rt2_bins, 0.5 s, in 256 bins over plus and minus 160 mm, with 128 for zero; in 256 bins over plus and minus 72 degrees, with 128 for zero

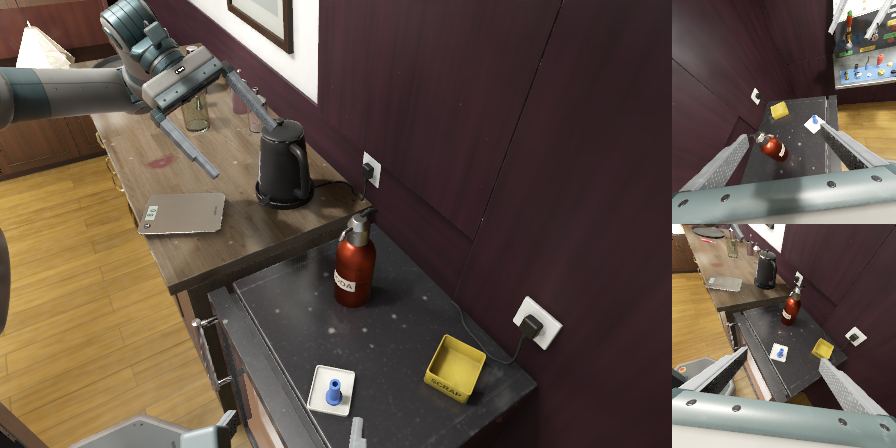R 395 -399 387, 48 58 -66, 82 -56 11, 128. L 510 49 450, 42 -65 -63, -91 -35 -25, 128. Base. Camera 328 -574 855, 38 63 -68, 87 -49 4

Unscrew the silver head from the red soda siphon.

0 128 125 127 128 128 128 0 128 125 128 128 128 128 0 129 127 128
